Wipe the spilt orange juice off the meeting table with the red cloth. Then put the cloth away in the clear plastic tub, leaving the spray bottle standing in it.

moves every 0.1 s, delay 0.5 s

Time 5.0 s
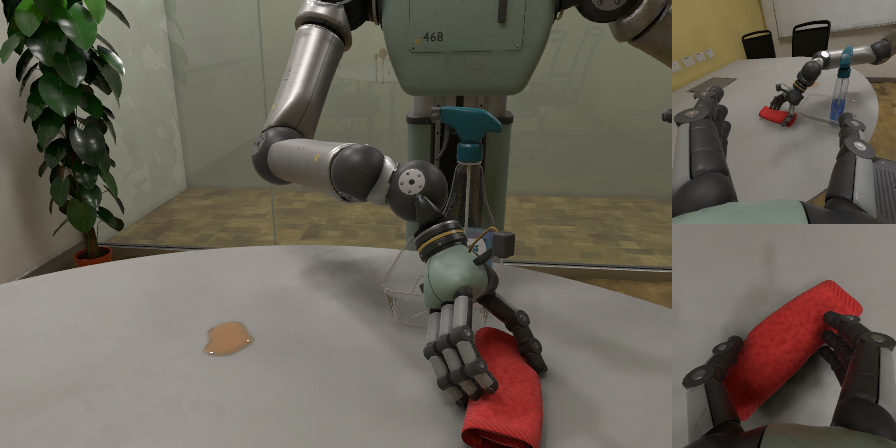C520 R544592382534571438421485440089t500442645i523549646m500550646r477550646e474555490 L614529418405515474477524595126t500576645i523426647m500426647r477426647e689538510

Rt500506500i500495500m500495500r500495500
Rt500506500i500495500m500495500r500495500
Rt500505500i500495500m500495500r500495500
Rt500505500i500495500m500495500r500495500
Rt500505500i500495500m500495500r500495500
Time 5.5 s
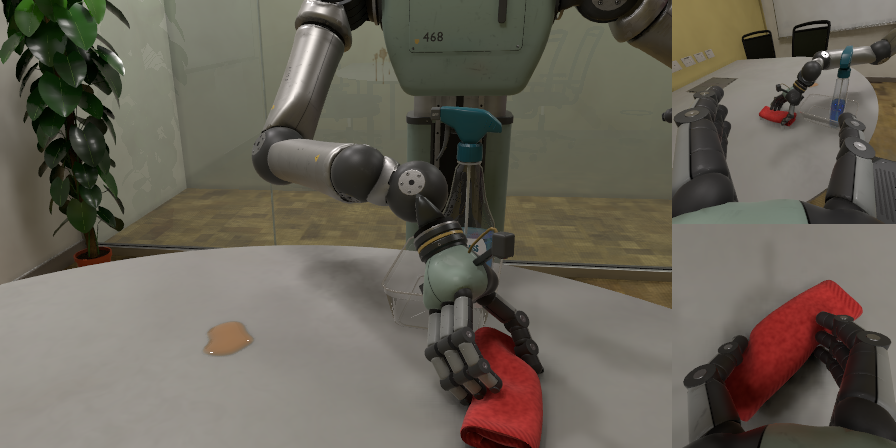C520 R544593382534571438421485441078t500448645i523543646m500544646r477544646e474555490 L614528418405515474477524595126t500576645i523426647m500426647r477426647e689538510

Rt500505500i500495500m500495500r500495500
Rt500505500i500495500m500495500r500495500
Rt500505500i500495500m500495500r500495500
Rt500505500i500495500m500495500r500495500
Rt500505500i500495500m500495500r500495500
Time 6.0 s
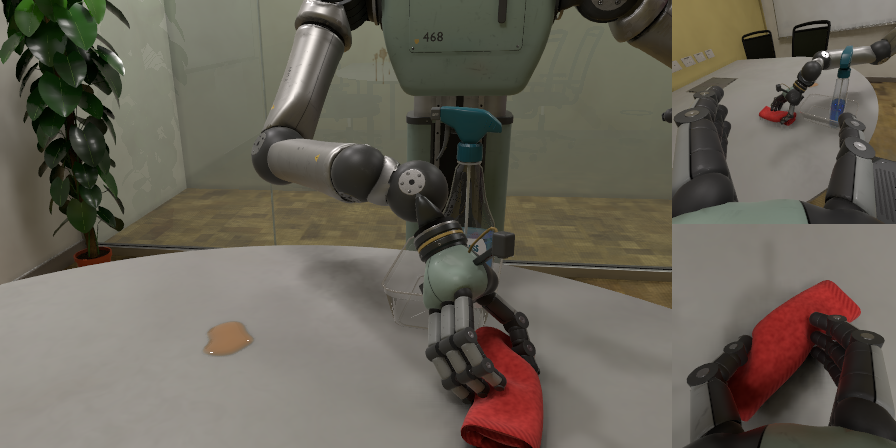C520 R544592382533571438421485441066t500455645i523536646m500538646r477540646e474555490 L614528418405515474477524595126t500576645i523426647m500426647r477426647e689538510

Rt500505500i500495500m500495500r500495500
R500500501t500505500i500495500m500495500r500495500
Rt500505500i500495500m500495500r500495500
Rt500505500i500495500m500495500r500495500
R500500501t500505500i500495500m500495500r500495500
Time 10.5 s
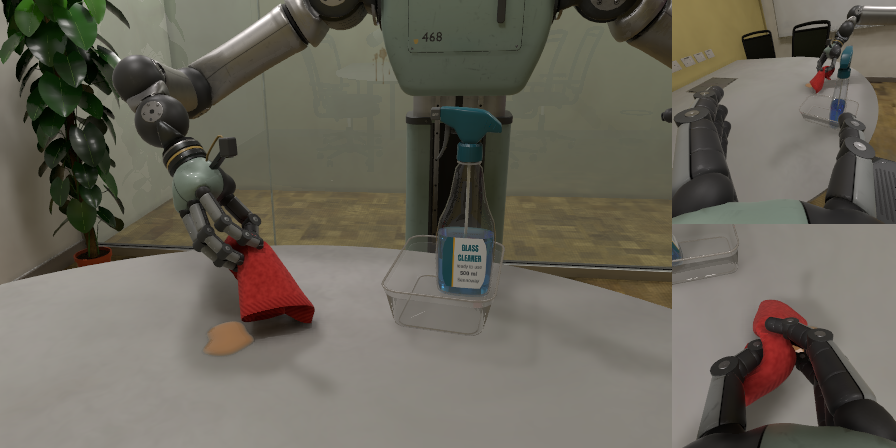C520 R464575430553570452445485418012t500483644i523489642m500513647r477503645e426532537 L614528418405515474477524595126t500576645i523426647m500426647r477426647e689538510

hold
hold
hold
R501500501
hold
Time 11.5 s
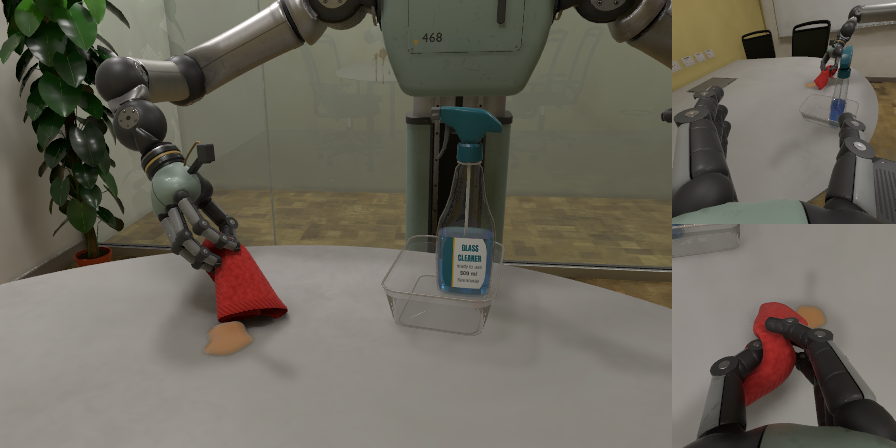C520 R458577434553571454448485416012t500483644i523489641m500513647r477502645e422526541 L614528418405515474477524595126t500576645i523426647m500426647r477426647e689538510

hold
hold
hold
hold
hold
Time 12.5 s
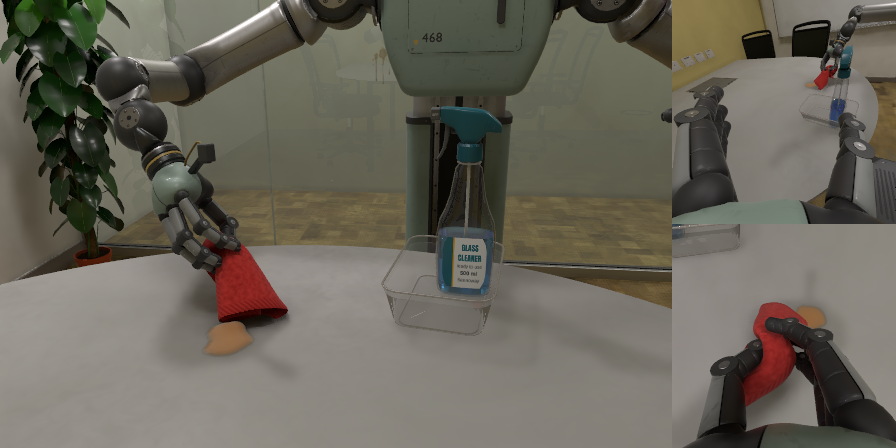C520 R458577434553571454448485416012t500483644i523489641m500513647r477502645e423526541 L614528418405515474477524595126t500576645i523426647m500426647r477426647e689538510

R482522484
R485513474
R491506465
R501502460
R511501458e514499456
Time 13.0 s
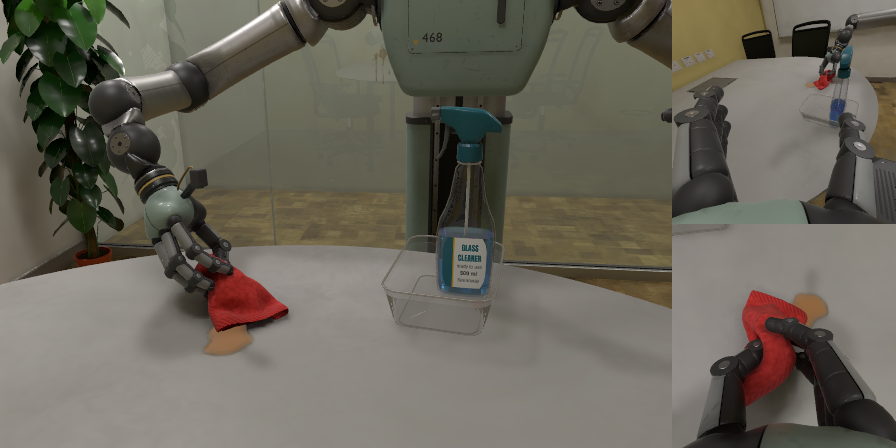C520 R452588432553572455448486416012t500483644i523489641m500513647r477502645e425530537 L614528418405515474477524594126t500576645i523426647m500426647r477426647e689538510

R521501462e513497463
R528501469e514501471
R535501483e512508487
R539501498
R534501517
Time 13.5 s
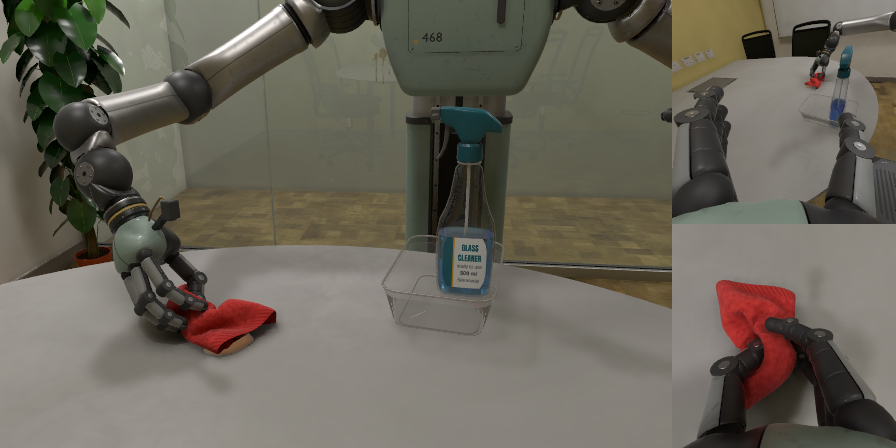C520 R449591415553572455448486416012t500483644i523489641m500513647r477502645e428532520 L614528418405515473477524594126t500576645i523426647m500426647r477426647e689538510

R526501532
R512501543
R500502546r500487494
R488502544
R479501541
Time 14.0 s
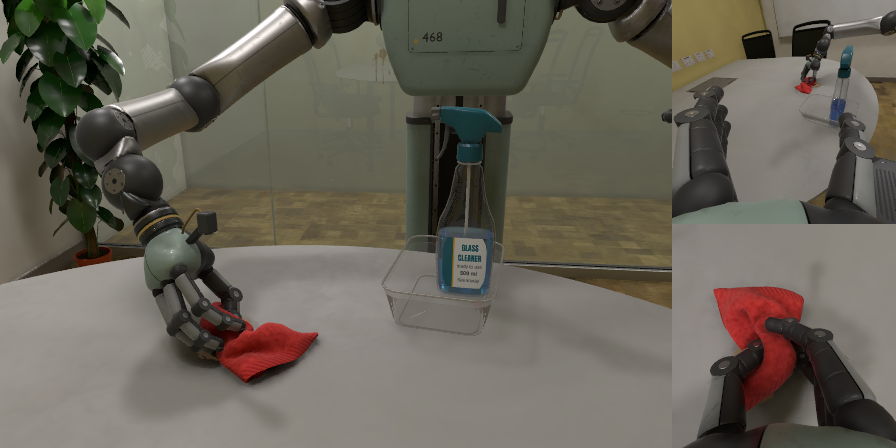C520 R465591404553572455448486416012t500484644i523489641m500513647r477502645e434534509 L614529418405515474477524595126t500576645i523426647m500426647r477426647e689538510

R469501530
R463502517
R464502497
R470502480
R483501466
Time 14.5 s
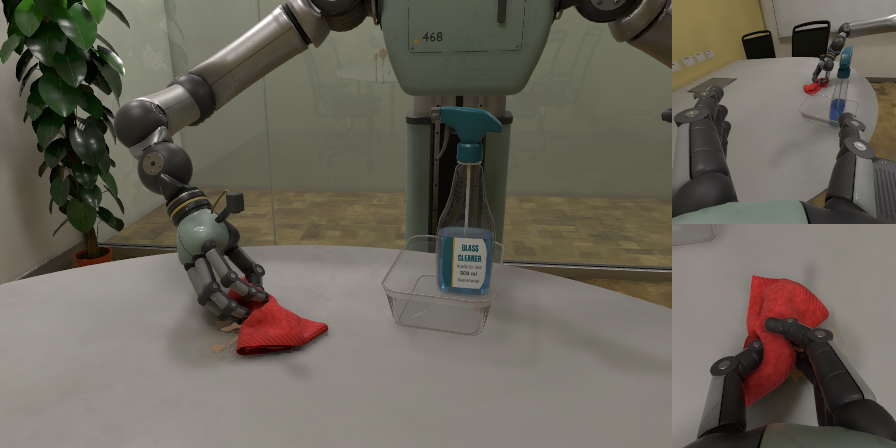C520 R465591427552572454448485416012t500484644i523489641m500513647r477502645e426533533 L614528418405515474477524595126t500576645i523426647m500426647r477426647e689538510

R496501460
R510501459
R521501464
R531501475
R537501488
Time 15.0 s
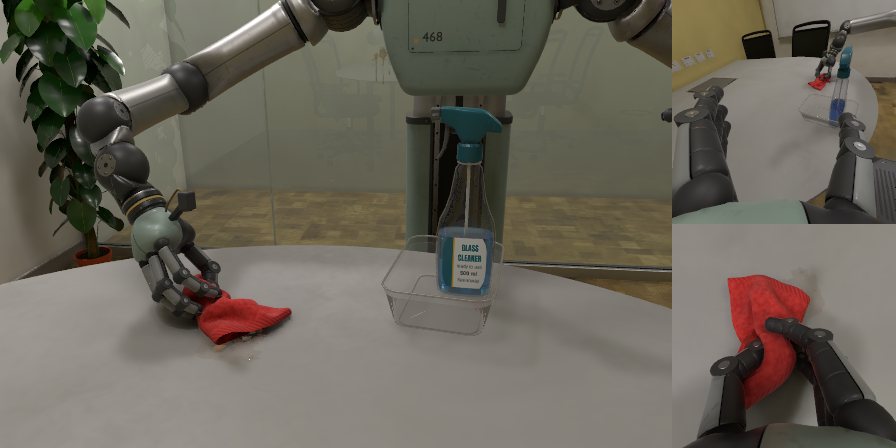C520 R450591425553572455448486416012t500483644i523489641m500513647r477501645e425529531 L614528418405515474477524594126t500576645i523426647m500426647r477426647e689538510

R534501509
R527501527
R513501539
R499502544
R484502542e483487539
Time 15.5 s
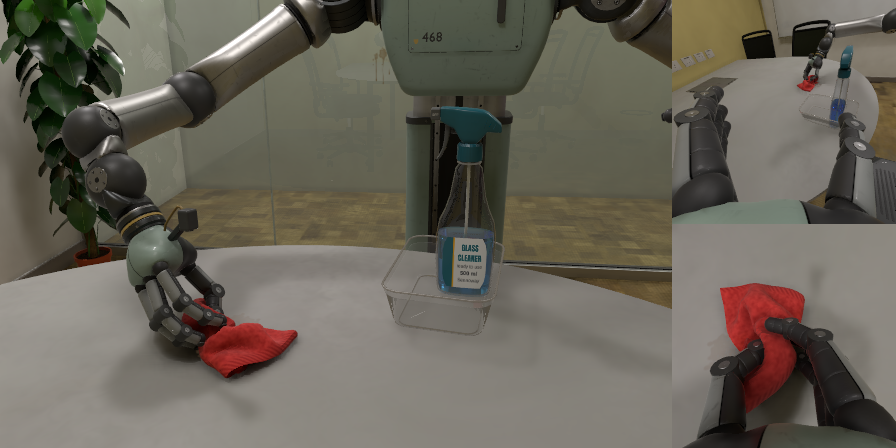C520 R458591406553572455448486416012t500484644i523489641m500513647r477502645e432532511 L614528418405515473477524594126t500576645i523426647m500426647r477426647e689538510

R473502534
R467501516
R467502497
R477502477 L500500500
R490501465
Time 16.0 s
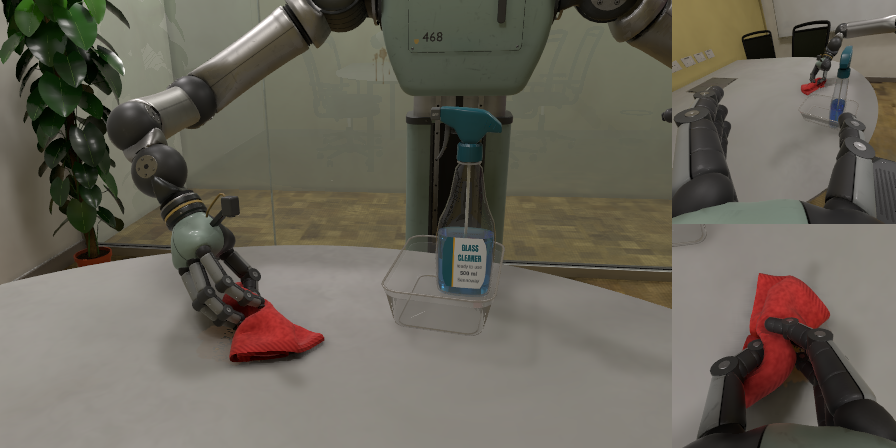C520 R466591421552572454448485416012t500484644i523489641m500513647r477502645e429535525 L614528418405515474477524595126t500576645i523426647m500426647r477426647e689538510

R505497463
R514491468
R517479480499499500500t500524488i500498499m500484494r500489495
R517467493499497500500t500518491i500501500m500487495r500492496
R518462510498494501500t500512495i500504502m500491497r500495498e489484504
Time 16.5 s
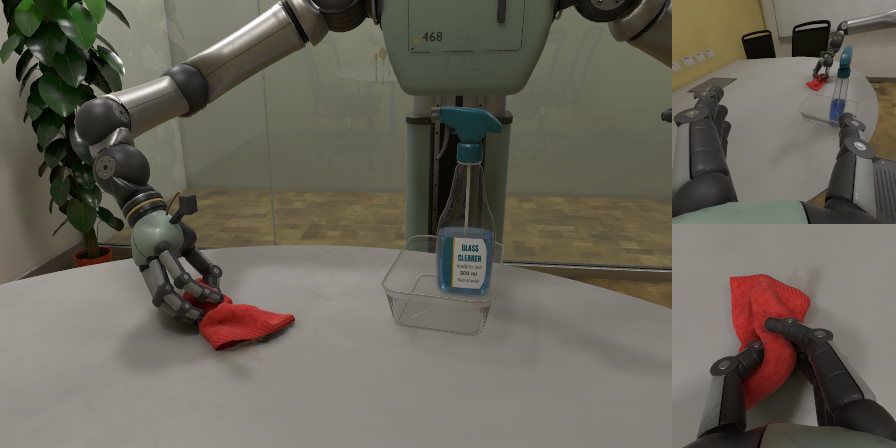C520 R452591421553572455448486416012t500484644i523489641m500513647r477501645e426530528 L614528418405515474477524594126t500576645i523426647m500426647r477426647e689538510

R519461522498492501500e484479514
R521464526498489500500t500513495i500502501e485478513
R525465523497486500500t500516493i500499500m500488496r500493497e490481506
R530470516496484500500t500519491i500498499m500487495r500491496e494482496
R534474511496483500500t500518492r500492496e498484488
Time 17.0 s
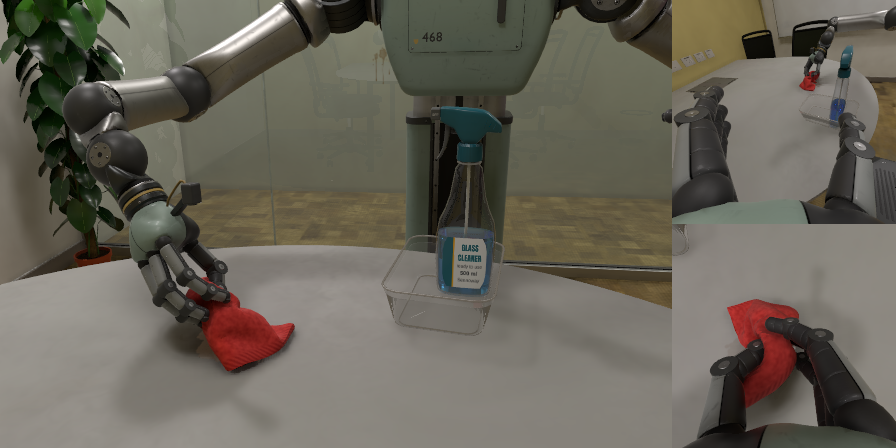C520 R460579410554572456452484414012t500483644i523491642m500514647r477502645e428527515 L614529418405515474477524595126t500576645i523426647m500426647r477426647e689538510

R537479506496482500500t500519491r500492496e501485481
R540483504496481500500t500521490i500497498m500485494r500490496e505487475
R541488503496481500500t500524488i500495497m500484493r500489495e508491473
R542493503495481500500t500526486i500494496m500482492r500488494e510493472
R543499502495481500500i500495497m500482493e512492470
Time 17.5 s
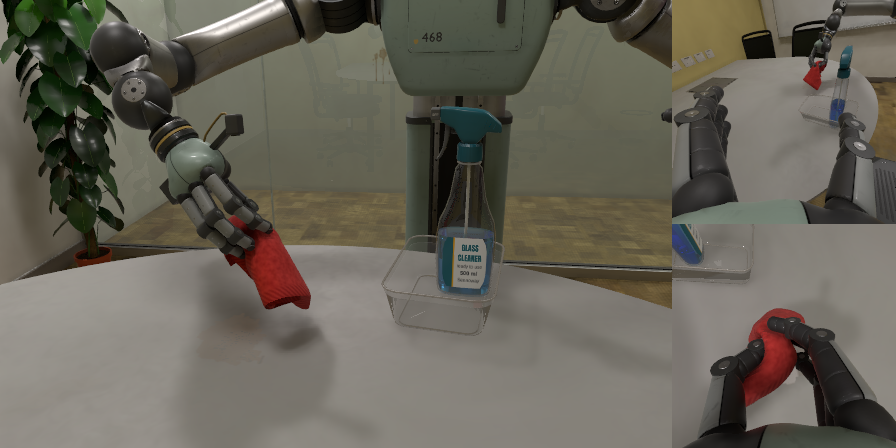C520 R473564420562571465472479406012t500484644i523492643m500514647r477502645e423519519 L614528418405515474477524595126t500576645i523426647m500426647r477426647e689538510

R542502502496482500500e515494470
R538505502496484500500e516498471
R533506503497486500500
R523505503497489500500
R514503502498493500500
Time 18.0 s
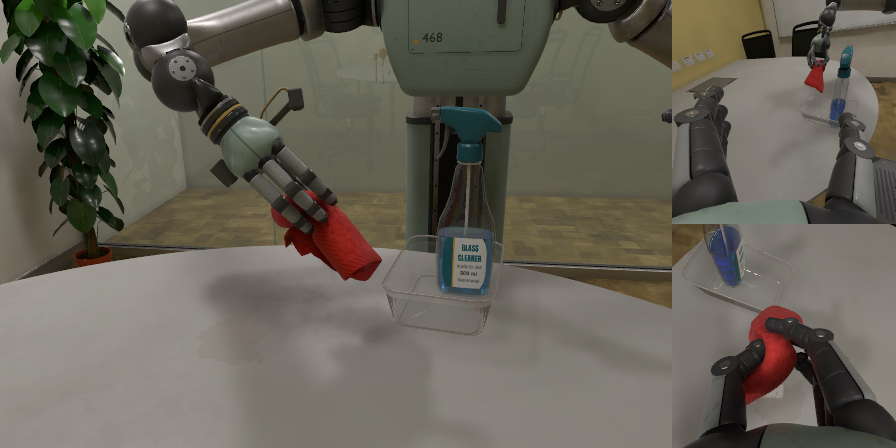C520 R495557421570569483505471404011t500484644i523489641m500514647r477501645e425513507 L614529418405515474477524595126t500576645i523426647m500426647r477426647e689538510

R506501501e504498494
Re501496497
hold
R499499502500499500500
hold
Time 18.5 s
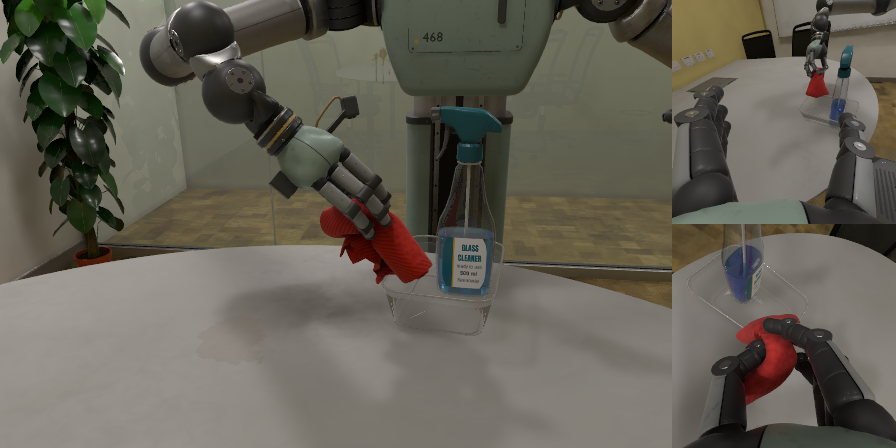C520 R512560422572569497529466411011t500485644i523487640m500514647r477500644e432512494 L614529418405515474477524595126t500576645i523426647m500426647r477426647e689538510

hold
hold
hold
hold
hold
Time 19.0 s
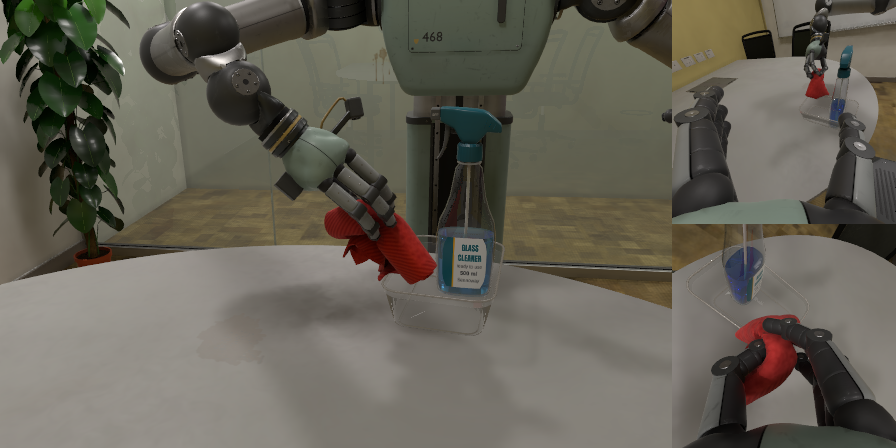C520 R513561422572569498530465411011t500485644i523487640m500514647r477500644e432511492 L614529418405515474477524595126t500576645i523426647m500426647r477426647e689538510

hold
hold
hold
hold
R504500502499498499500
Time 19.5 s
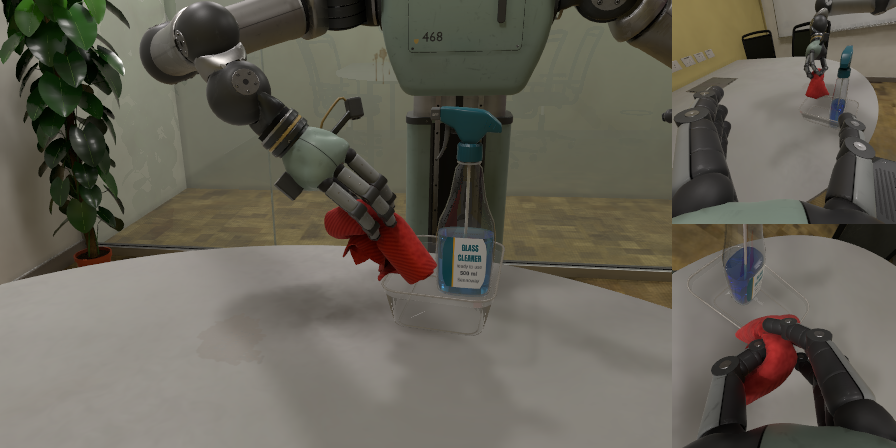C520 R513561422572569498530466411011t500485644i523487640m500514647r477500644e432511492 L614529418405515474477524595126t500576645i523426647m500426647r477426647e689538510

R510500502498496499500
R519502503497493498500
R527504504496490498500
R530509505496490498500
R528513504497492498500
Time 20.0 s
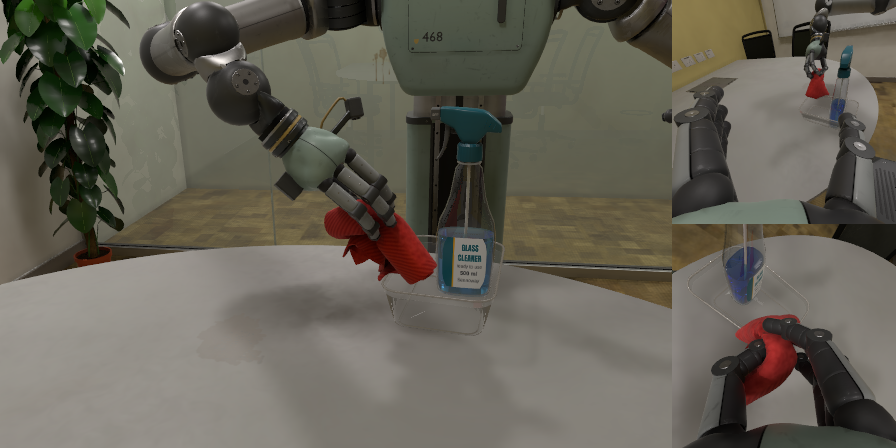C520 R513561422573569498530465411011t500485644i523487640m500514647r477500644e432511492 L614529418405515474477524595126t500576645i523426647m500426647r477426647e689538510

R522519505498495498500
R515521505
R511521503
R511519502
R511518502
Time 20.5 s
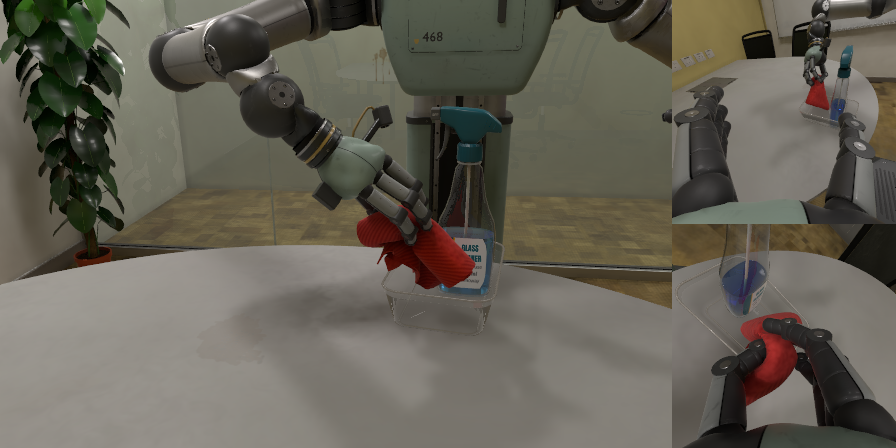C520 R526564423575566505541459419011t500485644i523487640m500514647r477500644e437513487 L614529418405515474477524595126t500576645i523426647m500426647r477426647e689538510

R511517502
R510514501
R508512501
R505508501
R503505502
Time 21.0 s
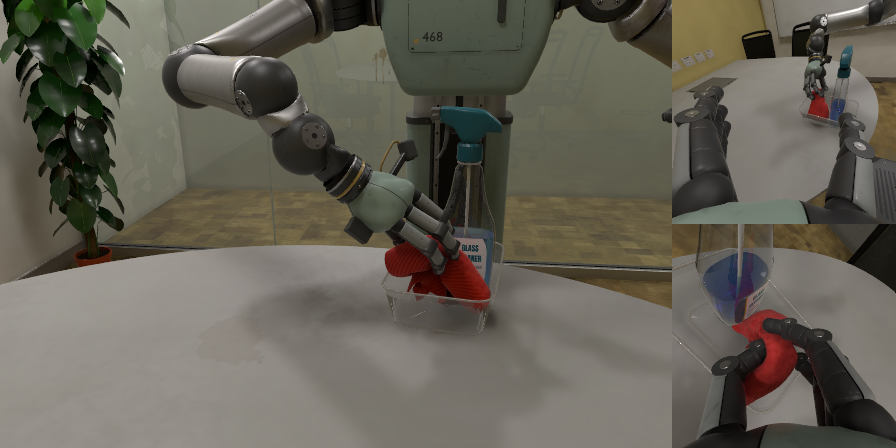C520 R534575424575565506543458420011t500485644i523487640m500514647r477500644e442520484 L614529418405515474477524595126t500576645i523426647m500426647r477426647e689538510

hold
R500500501
hold
hold
hold
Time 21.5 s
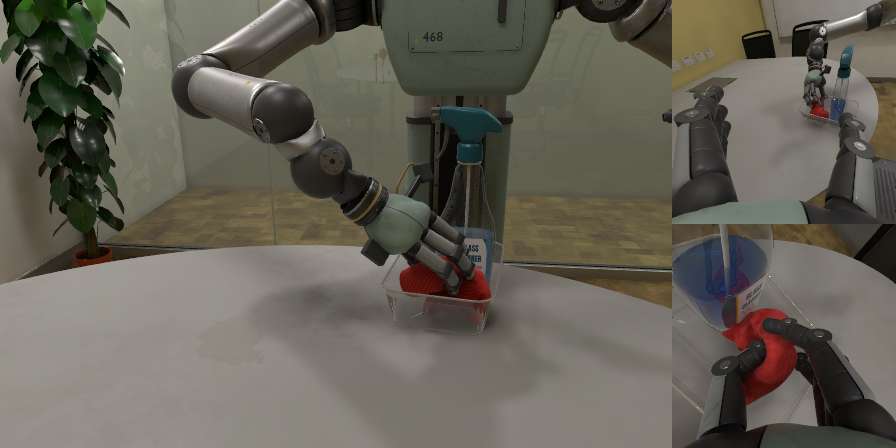C520 R539582424575565506543458420011t500485644i523487640m500514647r477500644e446524483 L614529418405515474477524595126t500576645i523426647m500426647r477426647e689538510

hold
hold
hold
hold
hold
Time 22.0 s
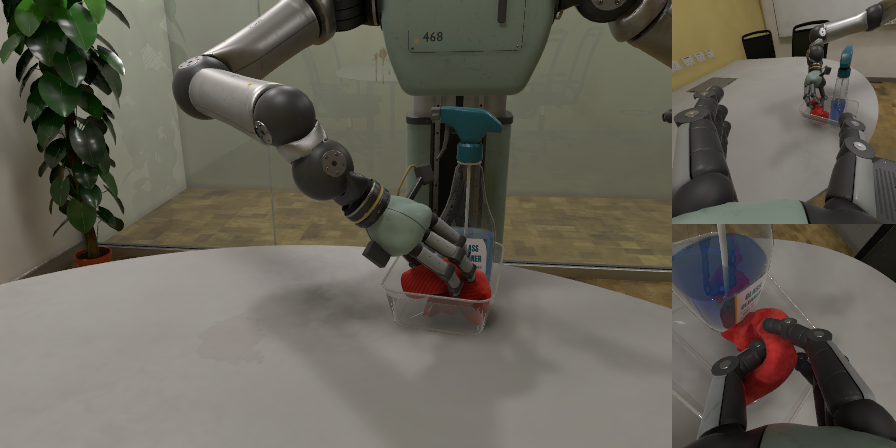C520 R539582424575566506543458420011t500485644i523487640m500514647r477500644e446524483 L614529418405515474477524595126t500576645i523426647m500426647r477426647e689538510

hold
hold
Rt500517491i500508503m500489495r500498498
Rt500495499i500529508m500508500r500519503
Rt500476501i500548507m500519500r500533503
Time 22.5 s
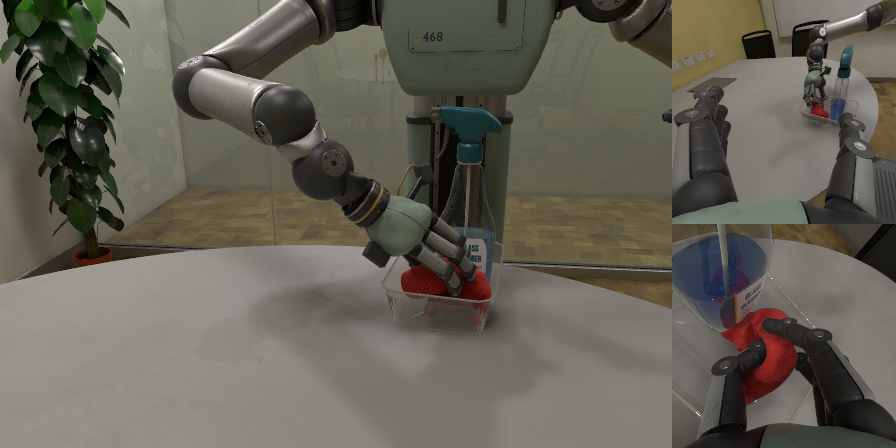C520 R539582424575566506543458420011t500485644i523487640m500514647r477500644e446524483 L614529418405515474477524595126t500576645i523426647m500426647r477426647e689538510

Rt500471502i500541504m500521500r500537502
Rt500473501i500526500m500522499r500529499
Rt500487500i500515499m500513499r500514499
Rm500506499r500504499
Rm500501500
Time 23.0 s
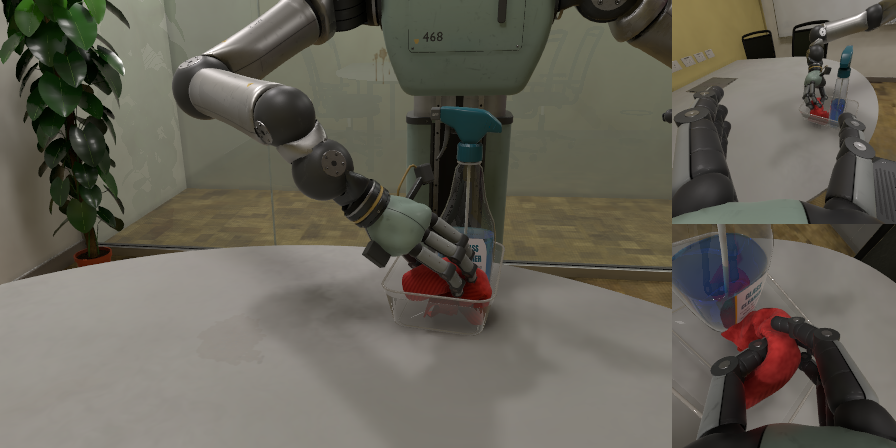C520 R539582424575566506543458420018t500483643i523503645m500519647r477510646e446524483 L614529418405515474477524595126t500576645i523426647m500426647r477426647e689538510

Rt500501500
R499497501
R499495501
R498493501
R497489501
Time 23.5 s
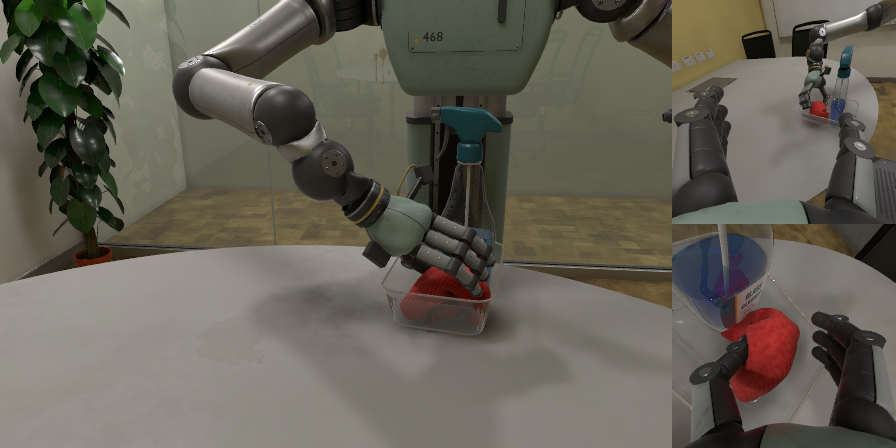C520 R539582424575566506543458420067t500457645i523540647m500541646r477541646e446524483 L614529418405515474477524595126t500576645i523426647m500426647r477426647e689538510

R496484500
R494479499
R492476497
R487476493
R481475487
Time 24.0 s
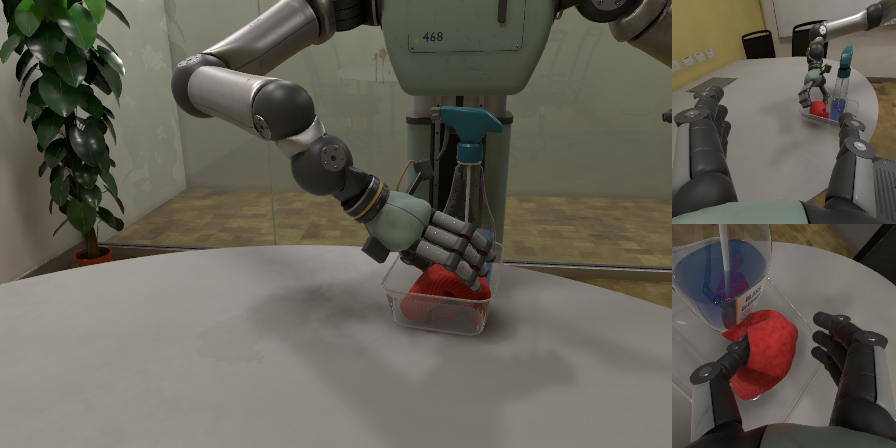C520 R539580424575566506543458420066t500457645i523541647m500541647r477541646e446524483 L614529418405515474477524595126t500576645i523426647m500426647r477426647e689538510

R475476482e498477492
R471476479e499473490
R472478480e499470491
R475481482e501471490
R481485486e503477492
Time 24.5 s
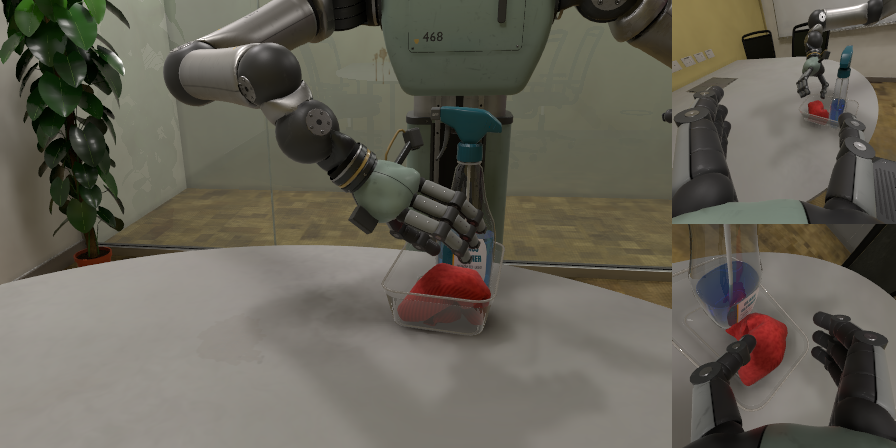C520 R533567420575566506543458420066t500457645i523541647m500541647r477541646e443517482 L614529418405515474477524595126t500576645i523426647m500426647r477426647e689538510

R488490492e503485494
R494495497e502491496
hold
hold
hold
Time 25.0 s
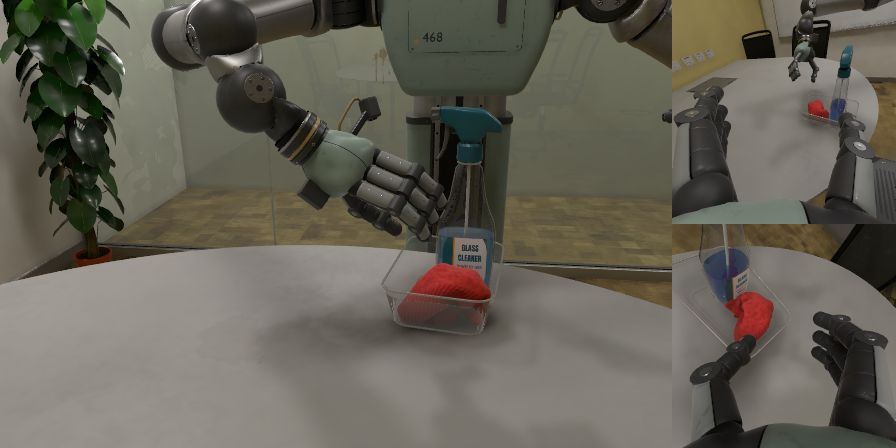C520 R520558411575565506543458420066t500457645i523541647m500541647r477541646e442505479 L614529418405515474477524595126t500576645i523426647m500426647r477426647e689538510

hold
hold
hold
hold
hold
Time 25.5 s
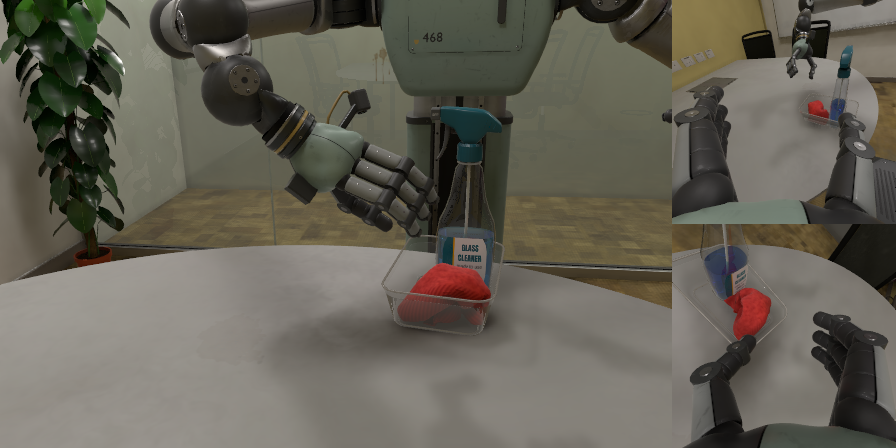C520 R518556409575566506543458420066t500457645i523541647m500541647r477541646e443500477 L614529418405515474477524595126t500576645i523426647m500426647r477426647e689538510

hold
hold
hold
hold
hold
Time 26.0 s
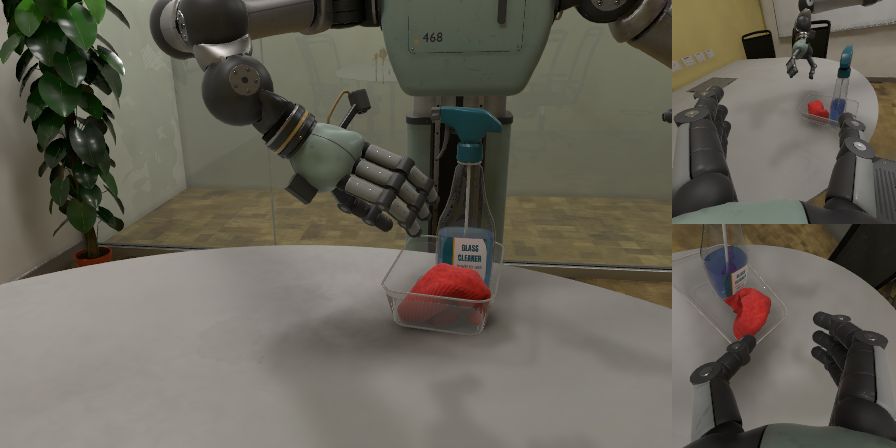C520 R518556409575566506543458420066t500457645i523541647m500541647r477541646e443500477 L614529418405515474477524595126t500576645i523426647m500426647r477426647e689538510

hold
hold
hold
hold
hold
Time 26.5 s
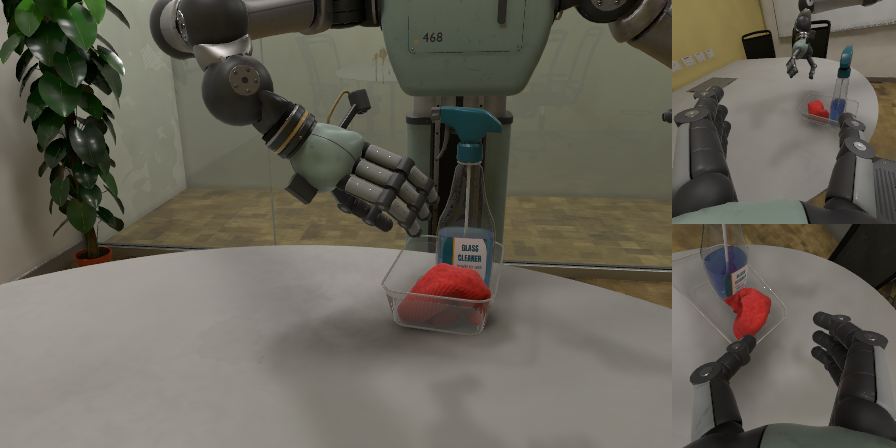C520 R518556409575566506543458420066t500457645i523541647m500541647r477541646e443500477 L614529418405515474477524595126t500576645i523426647m500426647r477426647e689538510

hold
hold
hold
hold
hold
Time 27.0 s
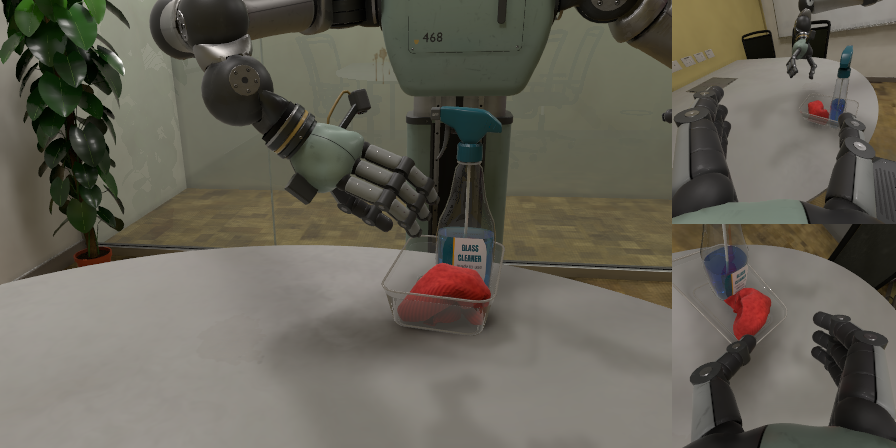C520 R518556409575566506543458420066t500457645i523541647m500541647r477541646e443500477 L614529418405515474477524595126t500576645i523426647m500426647r477426647e689538510

done
